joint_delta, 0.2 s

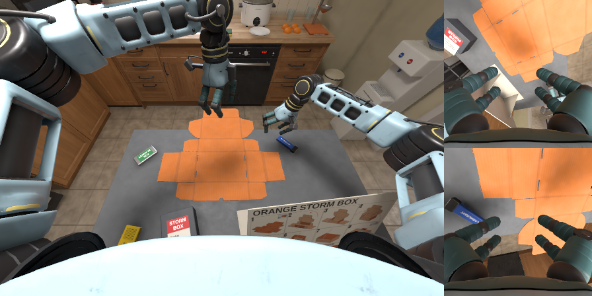R joints 71 46 -79 80 90 -78 -60, 542 -225 157, -1 24 -97, -1 97 24, 53, tips 19 -32 117, 19 37 122, -19 37 122, -19 -37 122. L joints 109 15 -97 78 -64 91 38, 470 3 352, -11 -7 -99, 90 -43 -7, 55, tips 19 34 118, 19 -37 122, -19 -37 122, -19 37 122. Torso joints 836. Base. Head 0 57. Camera 124 -2 662, 54 0 -84, 0 -100 0

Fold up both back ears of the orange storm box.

R481475494473487525495489t500502499i500493497m500493497r500507497 L465572451558486422704488t500498500i500508498m500508498r500493498 B500500500
